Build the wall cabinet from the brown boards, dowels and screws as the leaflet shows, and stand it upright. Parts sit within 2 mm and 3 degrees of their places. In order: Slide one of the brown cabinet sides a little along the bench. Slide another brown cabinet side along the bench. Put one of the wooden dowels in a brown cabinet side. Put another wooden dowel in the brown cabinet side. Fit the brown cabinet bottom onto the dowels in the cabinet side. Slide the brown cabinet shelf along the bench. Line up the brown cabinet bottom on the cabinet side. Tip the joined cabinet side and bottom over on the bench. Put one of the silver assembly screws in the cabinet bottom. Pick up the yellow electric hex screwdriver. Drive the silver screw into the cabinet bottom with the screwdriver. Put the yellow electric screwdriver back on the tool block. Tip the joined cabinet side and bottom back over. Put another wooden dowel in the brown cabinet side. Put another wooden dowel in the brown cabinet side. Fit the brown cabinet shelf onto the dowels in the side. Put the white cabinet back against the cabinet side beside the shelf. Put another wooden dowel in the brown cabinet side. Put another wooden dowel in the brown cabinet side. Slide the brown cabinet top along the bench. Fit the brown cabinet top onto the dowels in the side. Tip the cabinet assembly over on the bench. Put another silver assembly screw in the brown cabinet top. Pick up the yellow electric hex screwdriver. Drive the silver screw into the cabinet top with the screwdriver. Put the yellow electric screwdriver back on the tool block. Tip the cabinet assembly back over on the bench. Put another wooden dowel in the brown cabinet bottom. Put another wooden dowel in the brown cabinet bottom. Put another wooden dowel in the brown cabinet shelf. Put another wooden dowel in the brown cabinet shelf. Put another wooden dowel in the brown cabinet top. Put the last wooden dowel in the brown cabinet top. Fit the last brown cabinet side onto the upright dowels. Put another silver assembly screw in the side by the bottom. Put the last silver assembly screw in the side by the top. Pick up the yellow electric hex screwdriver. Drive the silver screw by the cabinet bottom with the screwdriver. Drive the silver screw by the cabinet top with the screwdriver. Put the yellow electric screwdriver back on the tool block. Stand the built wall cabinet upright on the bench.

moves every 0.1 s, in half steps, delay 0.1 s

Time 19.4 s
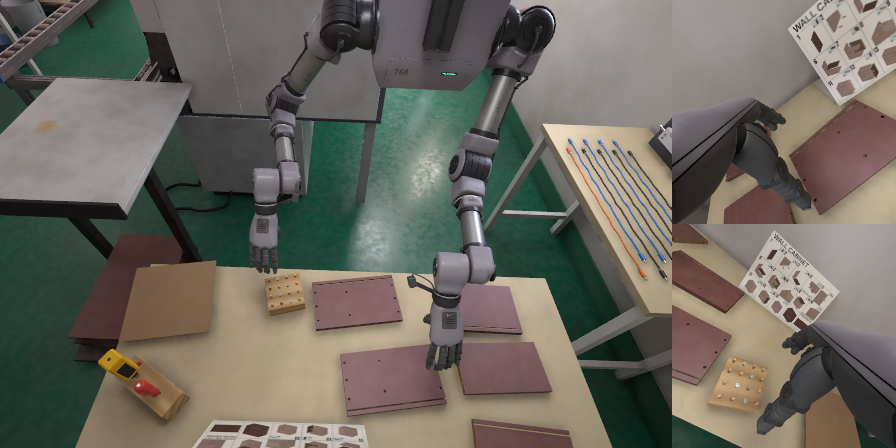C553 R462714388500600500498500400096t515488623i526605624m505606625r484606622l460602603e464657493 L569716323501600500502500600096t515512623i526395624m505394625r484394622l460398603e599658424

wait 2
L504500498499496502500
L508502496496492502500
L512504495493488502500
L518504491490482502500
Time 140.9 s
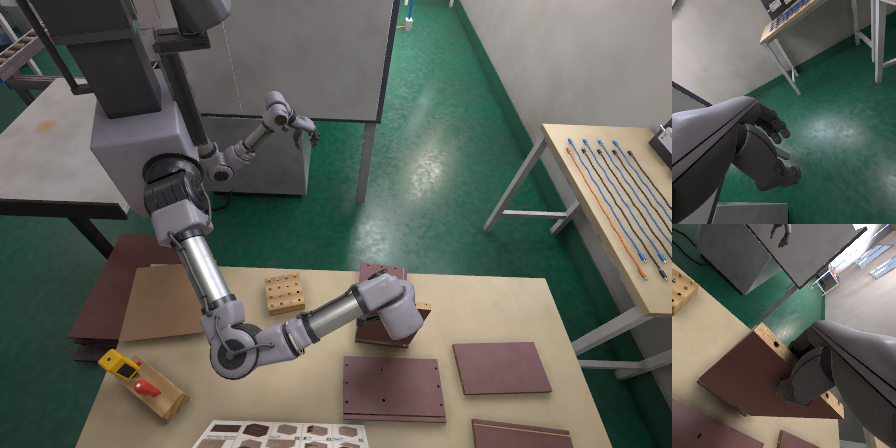C553 R544707342517599500504500600011t515531624i521557625m505557625r488556621l470556608e460670303 L478724525500600499406499467044t515483624i523424625m505424625r487424622l466423610e398723488

R500504500l498499500
R500506500l498498500
Rl498498500
Rt510553465l498498500
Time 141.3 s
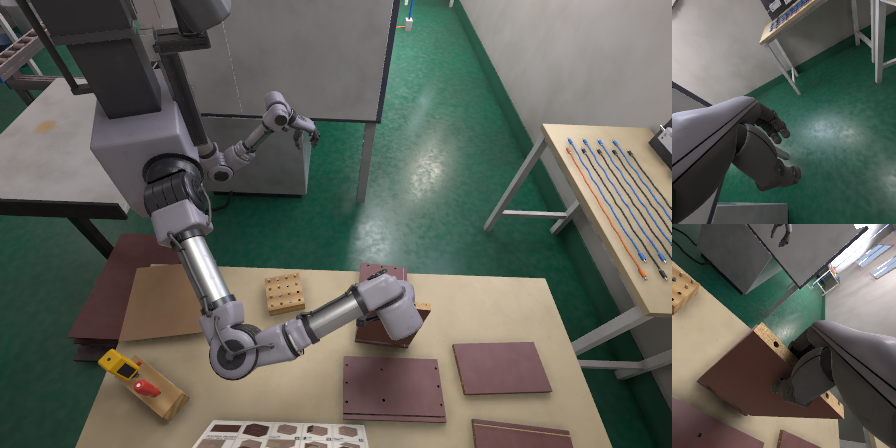C553 R544708342517599500504500600011t515531624i521557625m505557625r488556621l470556609e460670303 L478725525500600499406499467044t515483624i523424625m505424625r487424622l466423610e398723488

Rl498498500
Rl498498499
R500500500l498498499
Rl498498500
Rl498500500
R500502500t509553465l498499500
R500506500l498498500
R500510500l498499500
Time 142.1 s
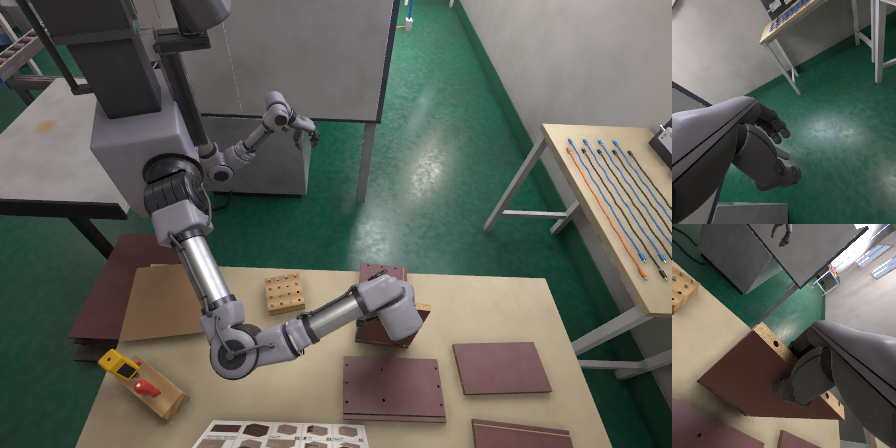C553 R544708342517598499504500600011t515531624i521557625m505557625r488556621l470556608e460670303 L478724525500600499406500467044t515483624i523424625m505424625r487424622l466423610e398723488

R497514500l498498500
R496516502l498498499
R496518502500500500500r500494497l498498499
R496520502l498498500
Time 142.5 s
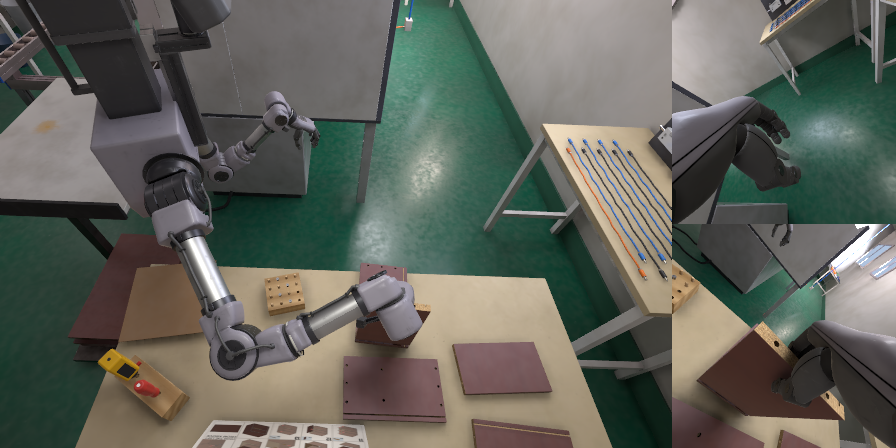C553 R544708342518598499504500600011t515531624i521557625m505557625r488556621l470555608e459670303 L479724525500600499406500467044t515483624i523424625m505424625r487424622l466423610e398723488

Rr500494498l497500500
Rt509554462i497468482l499500500
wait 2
R497512500
R497506500
R499502502
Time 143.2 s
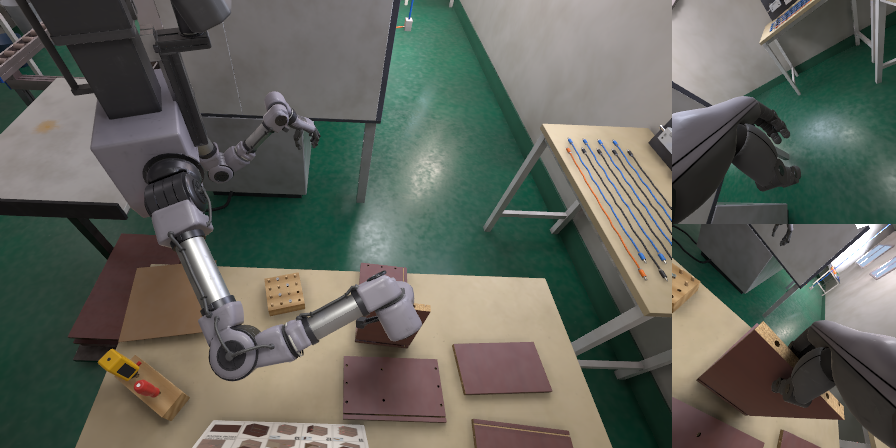C553 R544708342518598499504500600011t515531624i521557626m505557625r488556621l470556608e459670302 L479725525500600499406500467044t515483624i523424625m505424625r487424622l466423610e398723488

R500500500t507547474i498475487m500487493r500495498
R500500500t502517495i499491497m500495498r500498499
Rt500499500i500501500m500500499r500501500l500501500
Rm500501500
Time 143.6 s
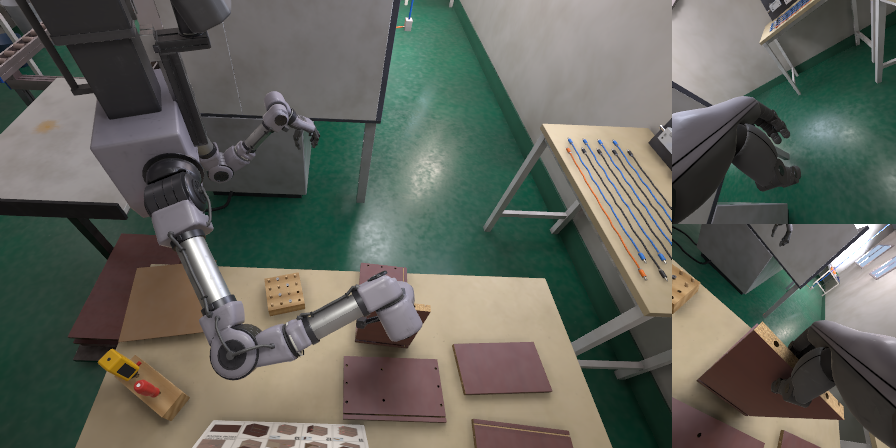C553 R544708342517598500504500600013t515529624i521558626m505558626r488557621l470556608e459670303 L478724525500600499406500467044t515483624i523424625m505424625r487424622l466423610e398723488

Rt500500499r500501500l500502500
Ri500501500m500501500r500501500
Rt500499500i500503500m500503500r500503500l499503500
Rt500496500i501507500m500507500r499507500l499507501
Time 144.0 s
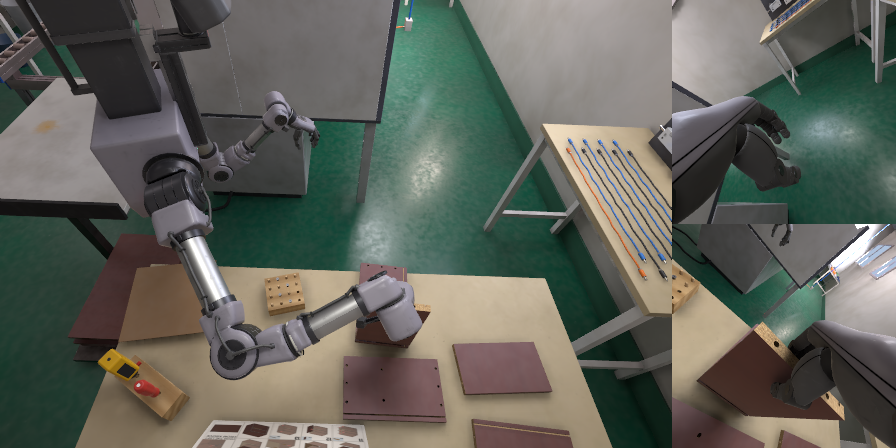C553 R544708342518598499504500600017t515528624i522561626m505560626r488559621l470559608e459670303 L478724525500600499406500467044t515483624i523424625m505424625r487424622l466423610e398723488

Rt500494500i501509499m500509499r499510500l498510501
Rt500494501i501509500m500510500r499510500l498511501
Rt500497501m500506500
Rl499504500
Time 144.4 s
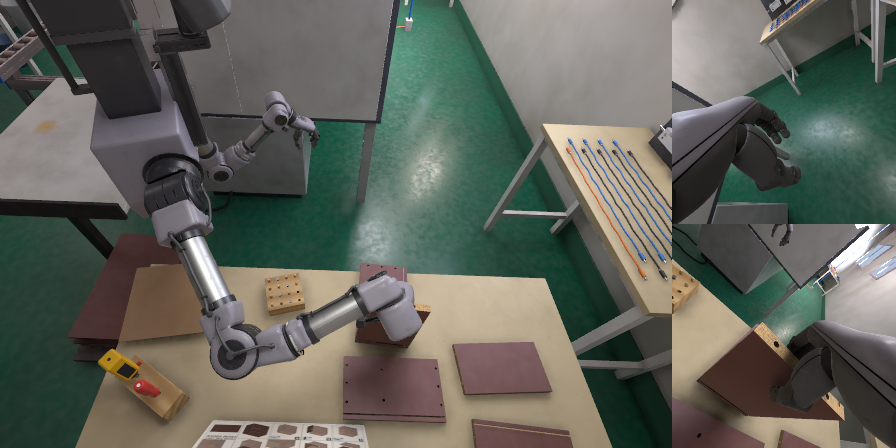C553 R544708342518598499504500600034t515521625i523571626m505571625r487570621l467571610e459670303 L478724525500600499406500467044t515483624i523424625m505424625r487424622l466423610e398723488

Rt500501500
Rr500501500
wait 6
R500482500
R500462500
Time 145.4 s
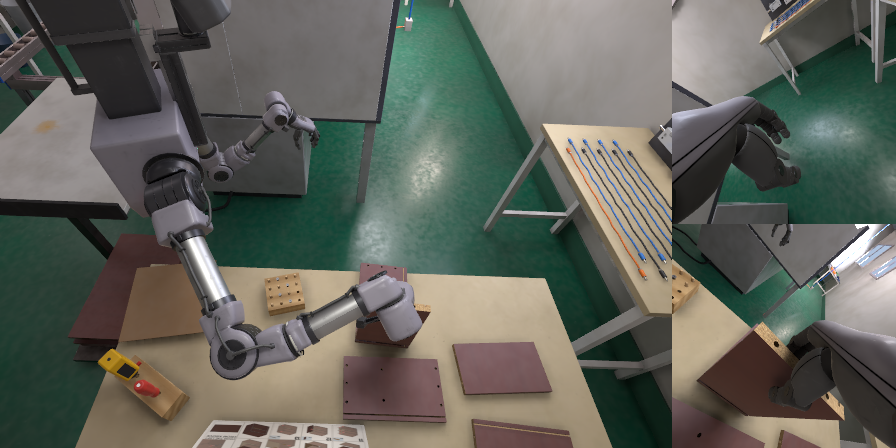C553 R544707342517598499504500600034t515522625i523571626m505571625r487572621l467572610e460670303 L478724525500600499406499467044t515483624i523424625m505424625r487424622l466423610e398723488

R500444500
R500438503500502500500
R498442524496510505500
R496452549491518508500
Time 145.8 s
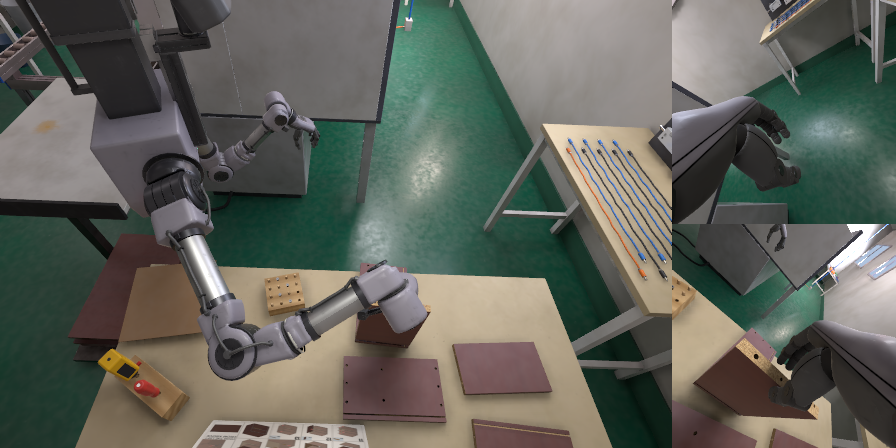C553 R544695344516599498507501600034t515522625i523571626m505571625r487572621l467572610e461665302 L478725525500600499406499467044t515483624i523424625m505424625r487424622l466423610e398723488

R493470570489524509500
R490486580489530509500
R486498582492534506500
R484506581495536503500
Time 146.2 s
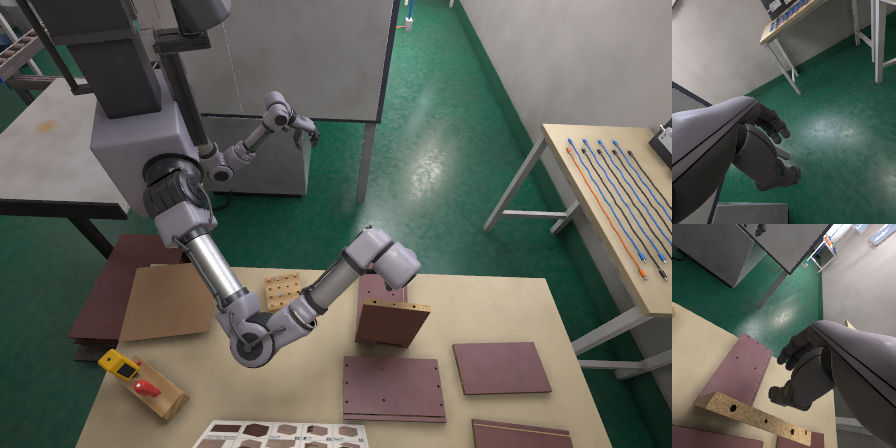C553 R542691359509599488527509596034t515522625i523571626m505571625r487572621l467572610e468679314 L478724525500600499406500467044t515483624i523424625m505424625r487424622l466423610e398723487

R481518575496536502500
R479528569500536500500
R480536561503536500500
R479540553503536500500
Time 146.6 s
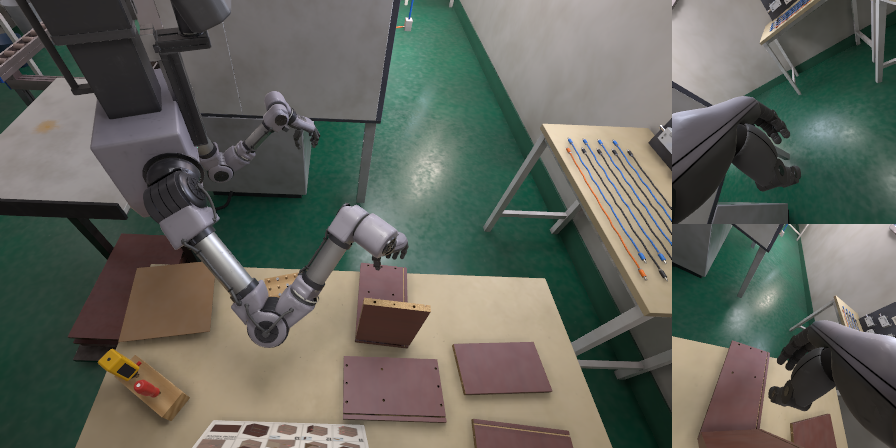C553 R538696374505599486552510585034t515522625i523571626m505571625r487572621l467572610e469695330 L478724525500600499406499467044t515483624i523424625m505424625r487424622l466423610e398723488

R476544550506536500500
R477546546506534500500
R476550538506534500500
R476552535508536499500
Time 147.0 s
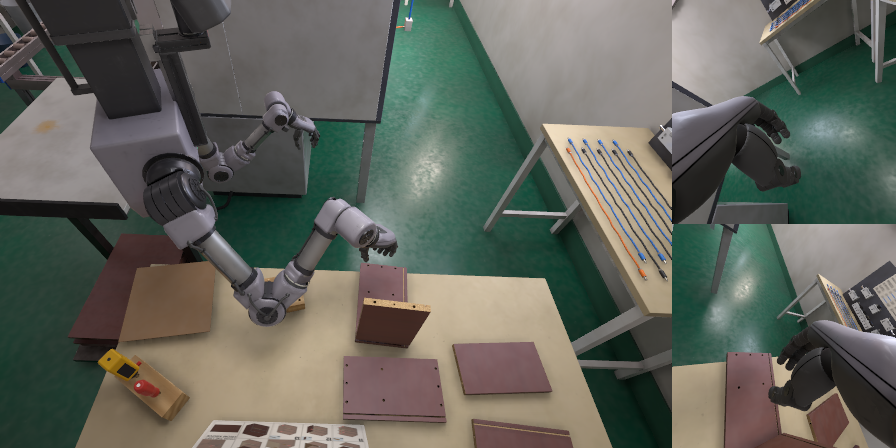C553 R533706384501599490573506568034t515522625i523571626m505571625r487572621l467572610e461710348 L478724525500600499406499467044t515483624i523424625m505424625r487424622l466423610e398723487

R476554529508536499500
R475554526507534501500
R475552523507534501500
R476550522508534499500
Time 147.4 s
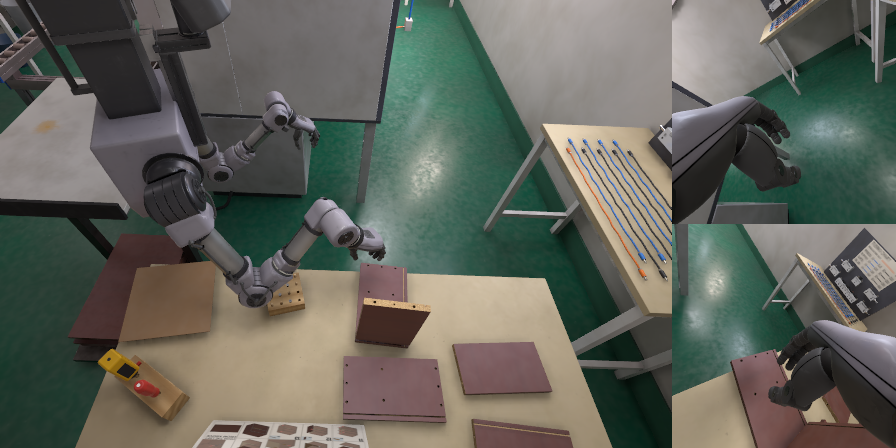C553 R527717391499600496588502547034t515522625i523571626m505571625r487572621l467572610e447720365 L478724525500600499406499467044t515483624i523424625m505424625r487424622l466423610e398723488

R480544517507528501500
R484534513504520501500
R492516506503512500500
hold
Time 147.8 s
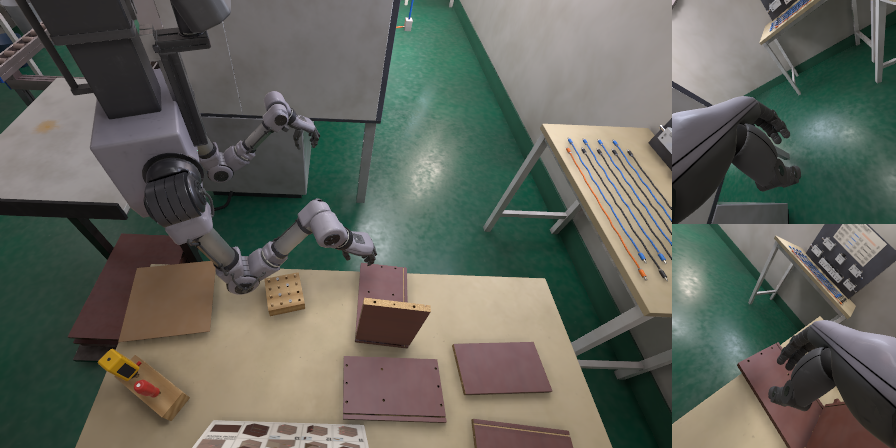C553 R524724394499600501595501532034t515522625i523571626m505571625r487572621l467572610e438723374 L478724525500600499406499467044t515483624i523424625m505424625r487424622l466423610e398723488

hold
hold
hold
B501502497
B503506492
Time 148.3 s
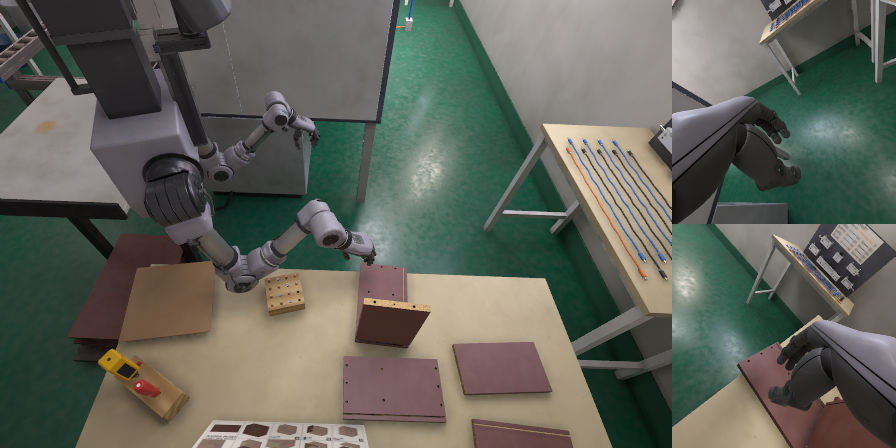C553 R524724394499600501595501532034t515522625i523571626m505571625r487572621l467572609e438723374 L478724525500600499406499467044t515483624i523424625m505424625r487424622l466423610e398723488

B505510486
B506514480
B508519474
B510523469
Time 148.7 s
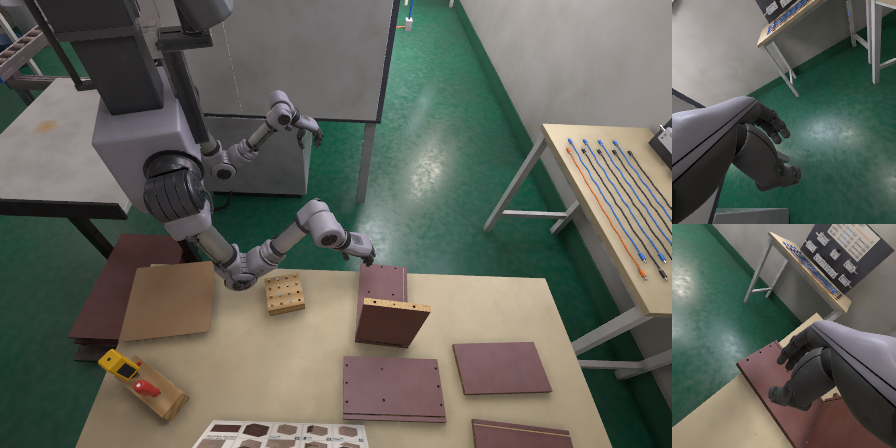C553 R523724393499600501596501528034t515522625i523571626m505571625r487572621l467572610e435723378 L484725526500600499404499471044t515483624i523424625m505424625r487424622l466423610e403723494

R500502503 B512526463
B514530458
B517534453
B518537448
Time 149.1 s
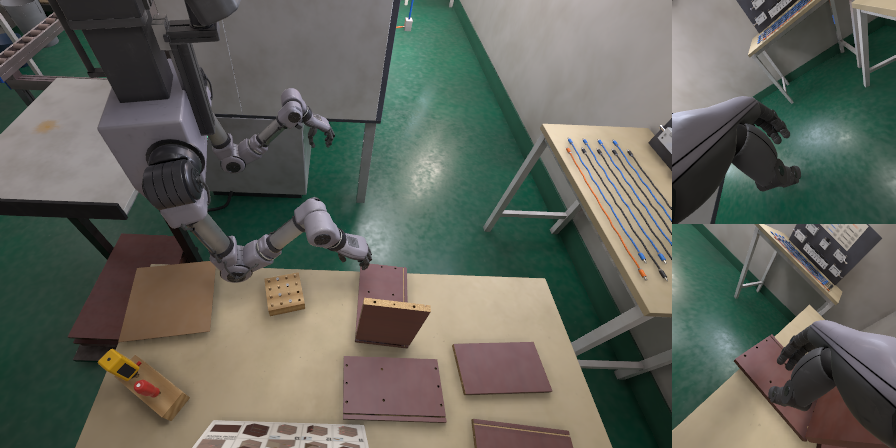C553 R520725391499600501599501516034t515522625i523571626m505571625r487572621l467572610e431723387 L497725528500600499402499483044t515483624i523424625m505424625r487424622l466423610e413723505

B520540443
B521542440
B523546435
B524548432
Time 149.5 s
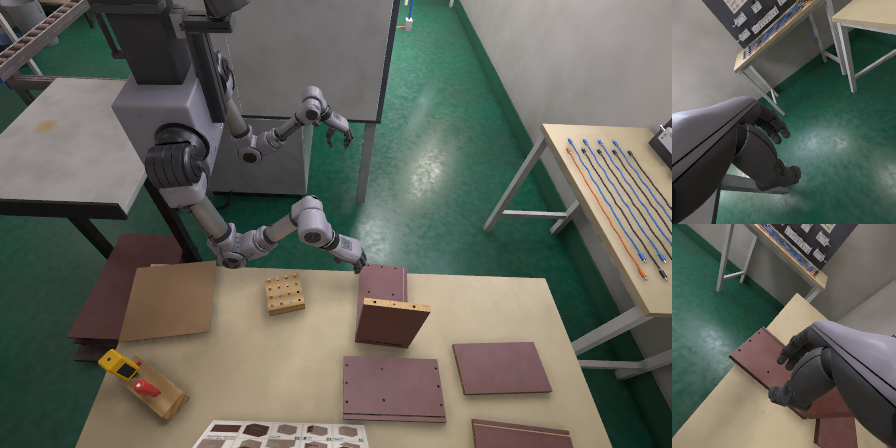C553 R516725388499600501600501499034t515522625i523571626m505571625r487572621l467572610e428723400 L517725527499600499400499500044t515483624i523424625m505424625r487424622l466423610e432723520

B526550429
B527552425
B528554421
B529556420
